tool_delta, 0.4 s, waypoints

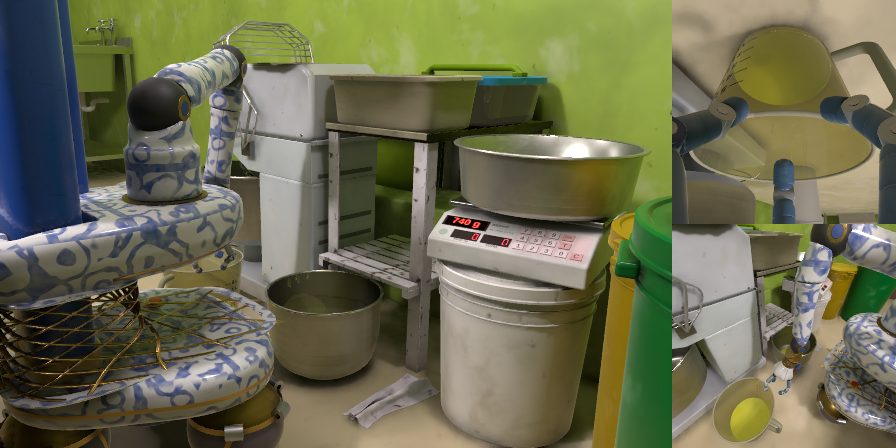R -357 538 1549, -18 90 40, -97 -22 6, 60, tips 0 -38 147, 33 19 147, -33 19 146. Camera 769, 0 26 96, 100 -1 0

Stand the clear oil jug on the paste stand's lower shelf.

R506496552501502500484t500509500i492495500m506497500
